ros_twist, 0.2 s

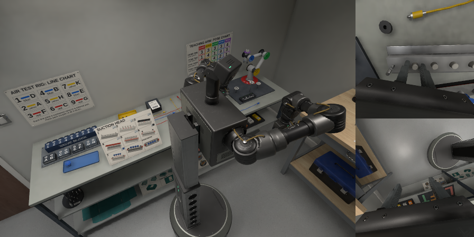R 493 -107 256, 0 0 -100, -100 10 0, 71. L 518 568 49, 0 0 -100, -93 37 0, 28. Base. Camera -361 -652 1248, 24 68 -69, 92 -39 -7

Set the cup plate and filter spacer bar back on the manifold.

right_twist: {linear: {x: 0.000, y: 0.000, z: 0.000}, angular: {x: 0.00, y: 0.00, z: 0.00}}
right_gripper: {position: 0.071}
left_twist: {linear: {x: -0.003, y: -0.001, z: 0.052}, angular: {x: 0.00, y: 0.00, z: 0.00}}
left_gripper: {position: 0.028}
cmd_vel: {linear: {x: 0.000, y: 0.000}, angular: {z: 0.00}}
